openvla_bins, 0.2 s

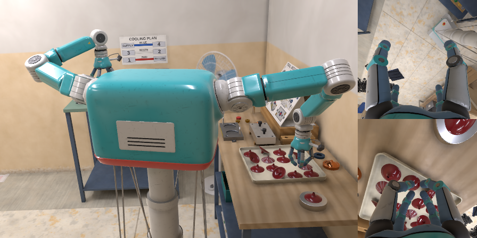R 512 188 1387, 5 93 36, -98 -3 21, 20, tips 0 -17 123, 16 0 123, 0 17 123, -17 0 123. L -351 -171 1561, 5 93 37, 98 4 -21, 126, tips 0 73 123, 73 0 123, 0 -73 123, -73 0 123. Base. Camera 796, -5 -93 -37

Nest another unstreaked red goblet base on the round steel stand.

127 124 150 128 128 128 40 128 128 128 128 128 128 128 128 128 128 128 128 128 128 128 128 128 128 255 128 128 128 128 128 128 128 128 128 128 128 128 128 128 128
